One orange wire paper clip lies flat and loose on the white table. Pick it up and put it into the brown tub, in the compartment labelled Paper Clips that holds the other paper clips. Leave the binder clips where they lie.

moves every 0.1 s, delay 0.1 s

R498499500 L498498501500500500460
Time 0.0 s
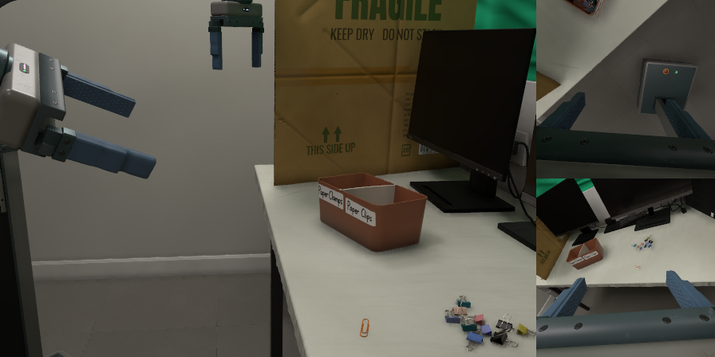C515 R471524377579541547535533412110e360518410 L486517533500600500436500423110e480438620

L501500495497500500460
L504502487493501500460
L510505475487501499500
R499498500 L514508464482502499500
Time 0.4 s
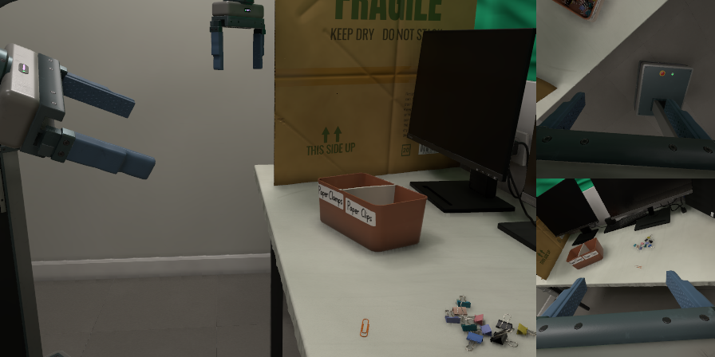C515 R471524377579541547535533412110e360518410 L487517530499600495436496424100e478441620

L518510455478502499460
L520511449476503499460
L522511445476504498472
L524512441476505497500
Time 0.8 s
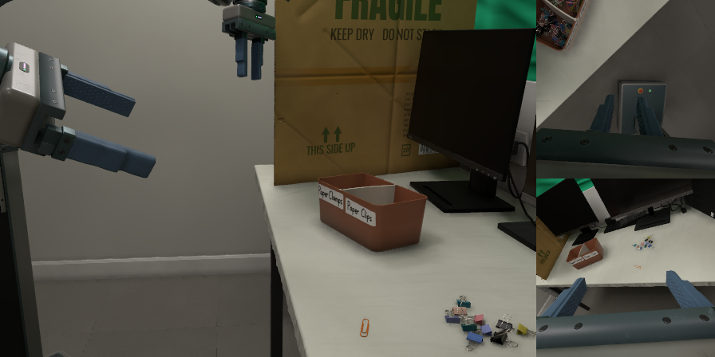C515 R471524377579541546535533412110e360518410 L494521515499596471434478429022e469466619

L525513438477505496500
L527514436478506496500
L527514436479507495500
L528514436481508494500
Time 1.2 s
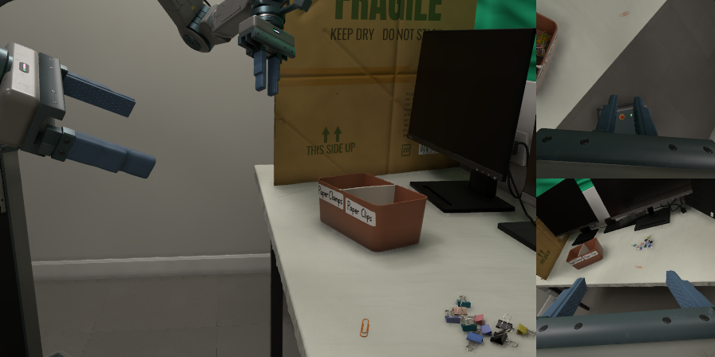C515 R471524377579541546535533412110e360518410 L503526494499584446428462442021e459495603

L528515436483508492500
L527516436485509491500
L527517437487510491500
L527517438489511490500
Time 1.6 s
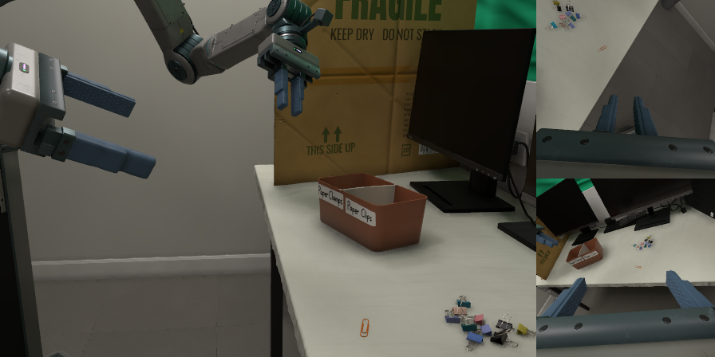C515 R471524377579541546535533412110e360518410 L513532472499572431420458458021e453513578

L527519439491512489500
L527520440493513488500
L527521442495514487500
L526522443497516486500
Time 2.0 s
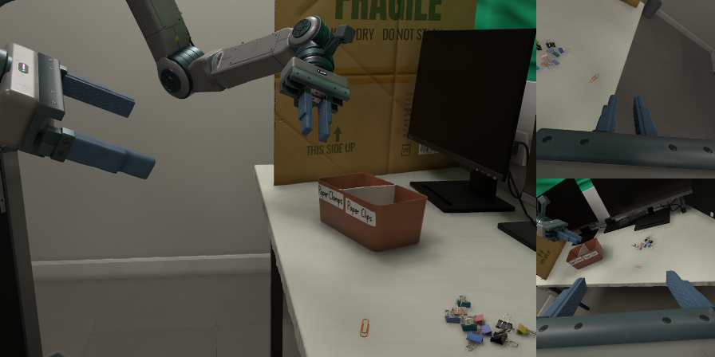C515 R471524377579541546535533412110e360518410 L522539451496564423410465475021e454520553

L525524445498517485500
L524525448499518484500
L522525454501518484500
L519524460502519485500
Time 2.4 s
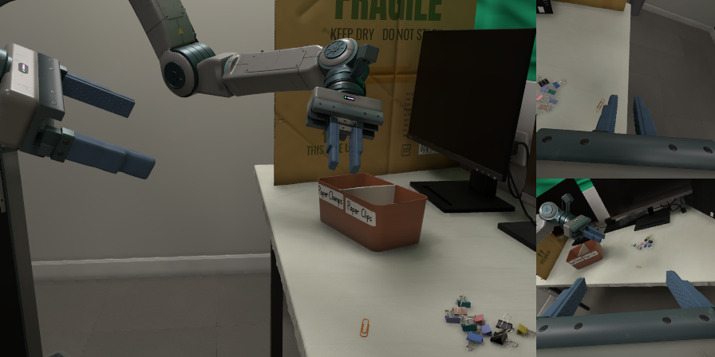C515 R471524377579541546535533412110e360518410 L531548432491563423402481495021e461517530

L515523467503518486500
L512520475502516488500
L508516482502513491500
L505511489502510494500
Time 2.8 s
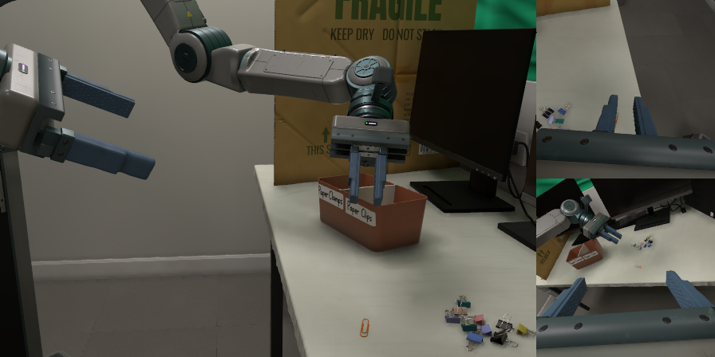C515 R471524377579541546535533412110e360518410 L536556420485566427401496516021e469508514

L502506494502507496500
L501502498
hold
hold
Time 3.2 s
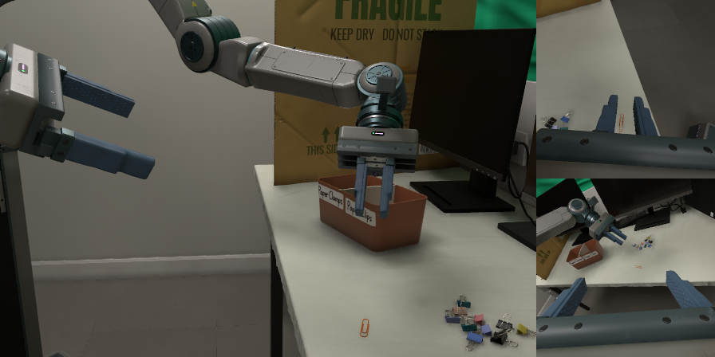C515 R471524377579541547535533412110e360518410 L537559418482568429403500524021e473503508

hold
hold
hold
L499498501
L498497502
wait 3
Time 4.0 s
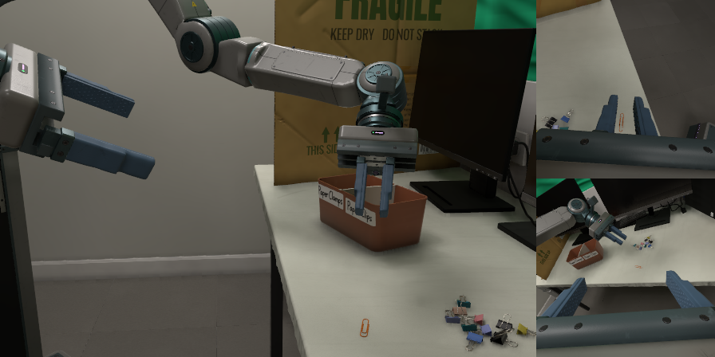C515 R471524377579541547535533412110e360518410 L537558418483569429403500524021e473504508

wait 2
R499503501e502503499 L499502500e502501498
R499509501e502509499 L499508501e502508498
R499517501e502517499 L499517501e502516498
R499524501e502523499 L499524501e502521497
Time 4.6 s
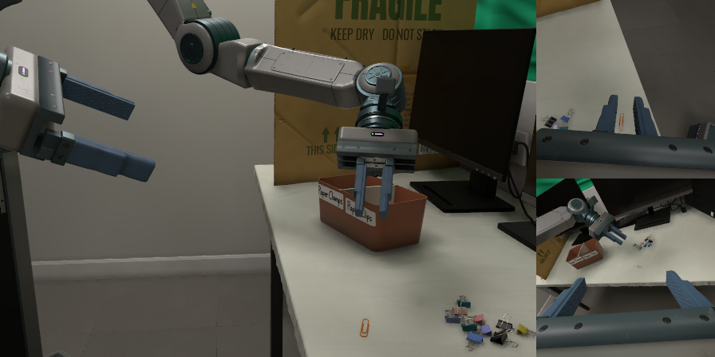C515 R471526377579541547535533412110e360519410 L537560418483569429403500524021e473505508

R500530500e502526500 L500530500e503522497
R500531500e502526500 L500530500e503523496
R499528501e502526500 L499528500e502524497
R499525501e502526499 L499525501e502524498
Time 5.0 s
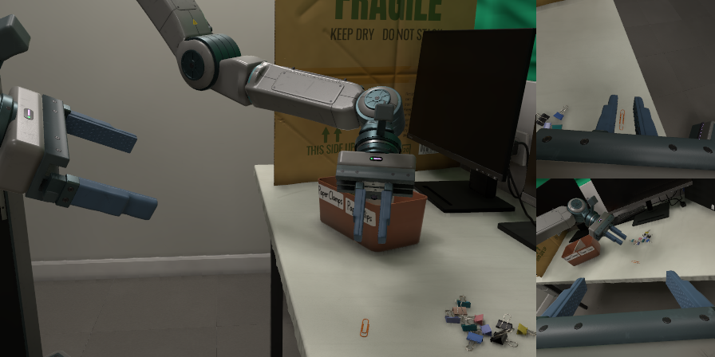C515 R471537377579541547535533412110e360530411 L537571418482569429403500524021e474515508

R499524501e502526499 L499524501e502524498
R499524501e502526499 L499524501e502524498
R499526501e502526499 L499525501e502524498
R499525500e502526499 L499525501e502524498
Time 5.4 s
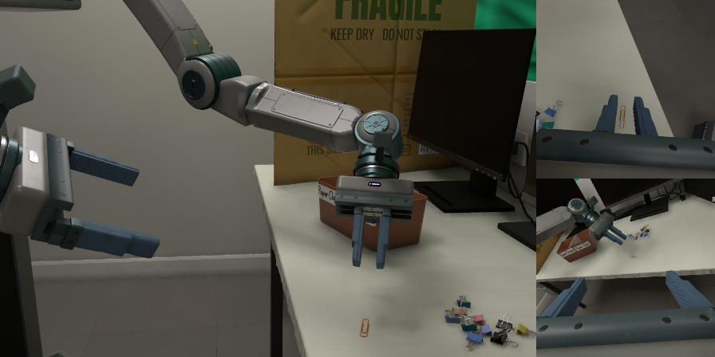C515 R471544377579541547535533412110e360537411 L537579418482569429403500524021e474522508

R499525500e502525499 L499525501e502524498
R499524500e502525499 L499524501e502524498
R499524501e502525499 L499524501e502524498
R499523501e502525499 L499523501e502524498
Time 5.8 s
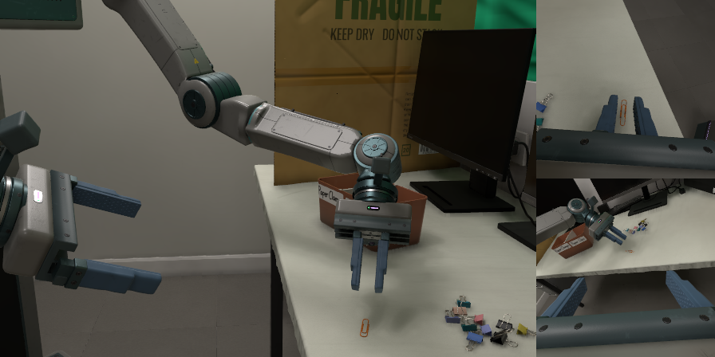C515 R471554377579541547535533412110e360546411 L537588418482569429403500524021e474531508

R499520501e502525499 L499519500e501525499
R499513501e502520498 L499512500e501520499
hold
L499501501
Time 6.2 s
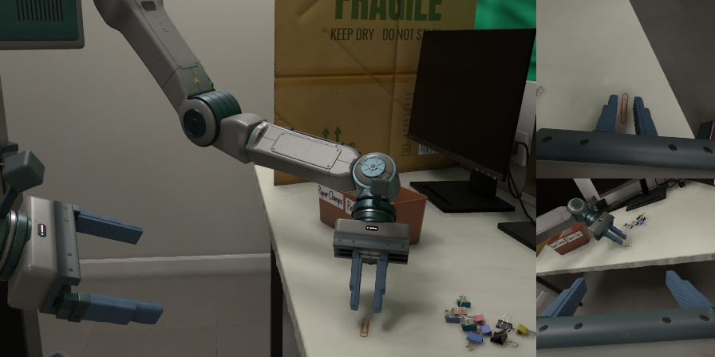C515 R471561377579541547535533412110e360555410 L537595418483569429403500524021e473540508

hold
hold
hold
hold
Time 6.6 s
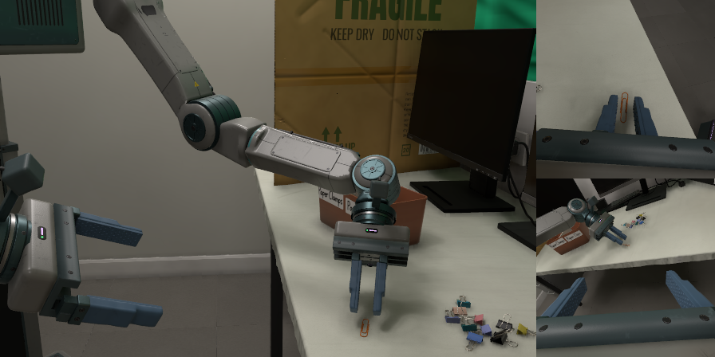C515 R471561377579541547535533412110e360556410 L537596418483569429403500524021e473541508

L500500500
L499502501
L499504501
L499506501
L500506500500501500500
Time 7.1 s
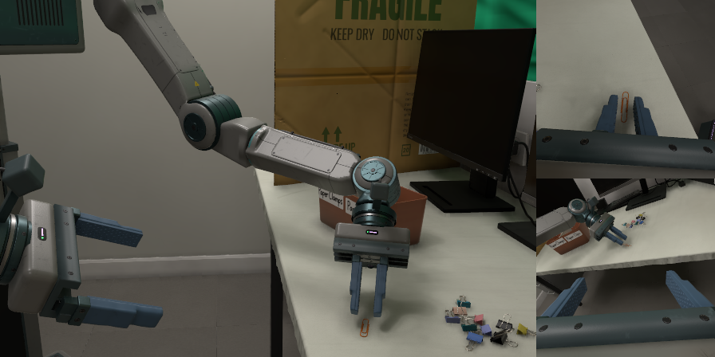C515 R471562377579541547535533412110e360556410 L537597418483569429403500524021e473541508

L500505500
L500504500
L499504501
L499503501
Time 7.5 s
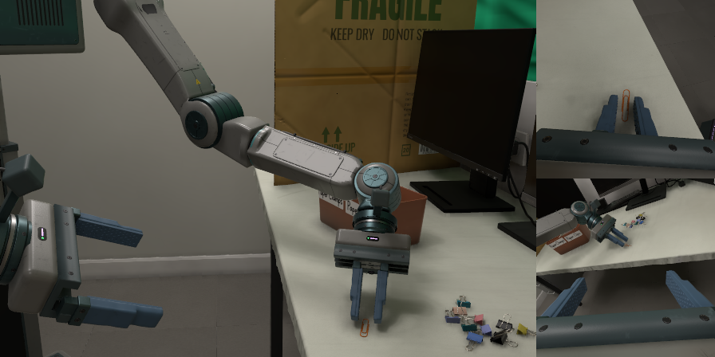C515 R471562377579541547535533412110e360556410 L537599418482569429403500525021e475539507

L499502501
L499501500
L499501500
L499502500
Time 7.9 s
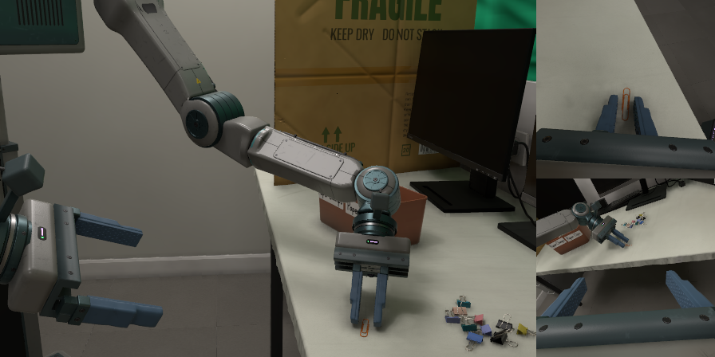C515 R470561377579541547535533412110e360556410 L537600418482568429403500525021e475539506

L499499500
hold
hold
hold
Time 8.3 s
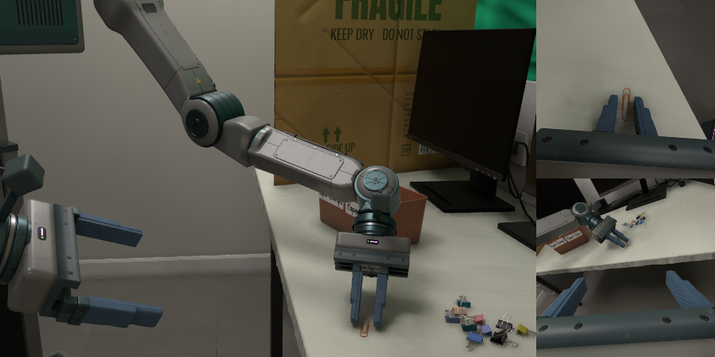C515 R471562377579541547535533412110e360556410 L537600418482569429403500525021e475539506

hold
hold
L499500501
L499501501500500499497
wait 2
L499501500500500500500
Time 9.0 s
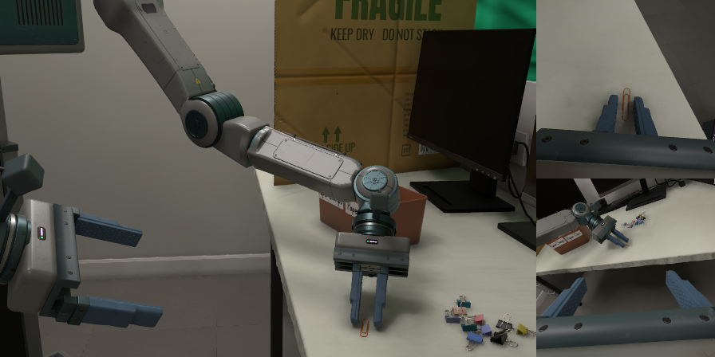C515 R470561377579541547535533412110e360556410 L537600418482569429403500525019e475539506

L500501500500500500497
hold
L500501500500500500497
hold
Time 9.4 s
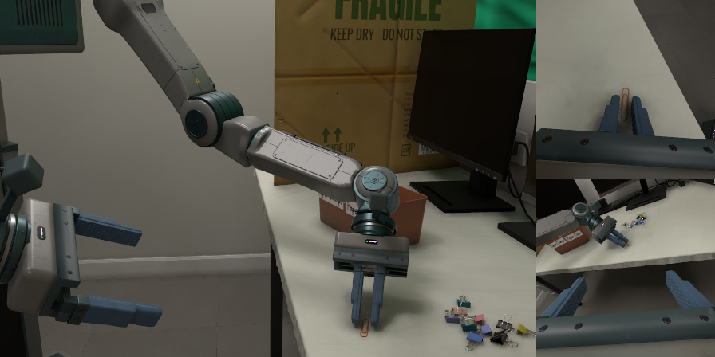C515 R470561377579541547535533412110e360556410 L537600418482568429403500525014e475539506

L501501500500499500497
hold
L500501501500500499497
L499501501
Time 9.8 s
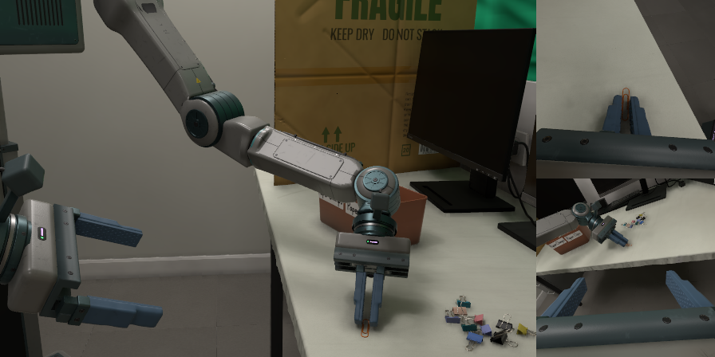C515 R471562377579541547535533412110e360556410 L537600418482568429403500524010e475539506

L499500501
L499495501
L499488501
L502477502
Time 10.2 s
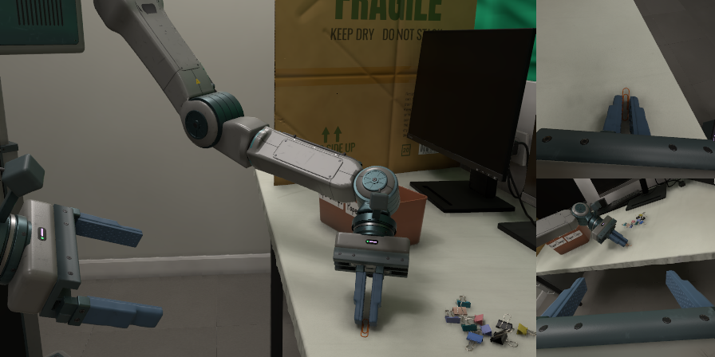C515 R471562377579541547535533412110e360556410 L537600418482568429403501525010e475539507

L506469503
L512466505
L515469506
L512478505
